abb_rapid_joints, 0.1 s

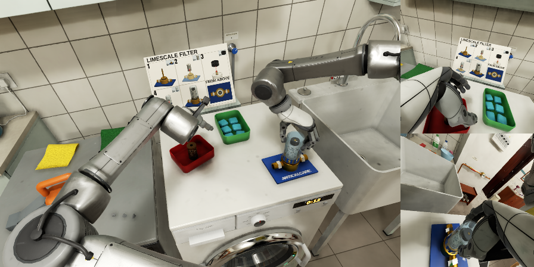R joints 114 14 -112 58 -53 108 -9, 571 34 131, 0 -1 -100, -47 -88 1, 50, tips 13 16 134, 26 81 136, 6 84 136, -11 77 131. L joints 57 87 -48 106 -113 46 -85, 672 331 184, 40 -56 -73, -81 -58 0, 60, tips 12 -13 134, 25 -89 136, 7 -89 135, -11 -89 132. Torso joints 639. Base. Camera 69 350 663, 75 0 -66, -10 -99 -10
T_ROB_R: MoveAbsJ [114.0,14.4,-111.7,57.8,-53.3,107.9,-9.2], vmax, fine, tool0;
T_ROB_R: g_MoveTo 50.1;
T_ROB_R: Set_thumb [13.0,16.3,134.0];
T_ROB_R: Set_index [25.9,81.1,135.6];
T_ROB_R: Set_middle [6.2,84.0,135.8];
T_ROB_R: Set_ring [-11.5,76.6,131.5];
T_ROB_L: MoveAbsJ [57.4,87.5,-48.1,106.2,-112.8,46.4,-84.8], vmax, fine, tool0;
T_ROB_L: g_MoveTo 59.6;
T_ROB_L: Set_thumb [12.4,-13.0,134.5];
T_ROB_L: Set_index [25.3,-89.0,135.5];
T_ROB_L: Set_middle [7.0,-88.6,135.4];
T_ROB_L: Set_ring [-11.1,-89.1,131.5];
Set_torso [639.5];
Set_base [0.0,0.0,0.0];

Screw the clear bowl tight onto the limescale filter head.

T_ROB_R: MoveAbsJ [109.7,16.0,-111.8,53.0,-41.0,108.6,12.6], vmax, fine, tool0;
T_ROB_R: g_MoveTo 35.3;
T_ROB_R: Set_thumb [13.9,39.1,130.0];
T_ROB_R: Set_index [24.2,68.7,133.4];
T_ROB_R: Set_middle [7.0,74.0,133.8];
T_ROB_R: Set_ring [-11.5,76.3,131.4];
T_ROB_L: MoveAbsJ [57.2,87.5,-48.1,106.2,-112.9,46.2,-84.7], vmax, fine, tool0;
T_ROB_L: g_MoveTo 59.4;
T_ROB_L: Set_thumb [12.7,-13.5,134.5];
T_ROB_L: Set_index [25.3,-89.1,135.5];
Set_torso [640.4];
Set_base [-0.1,0.0,0.0];
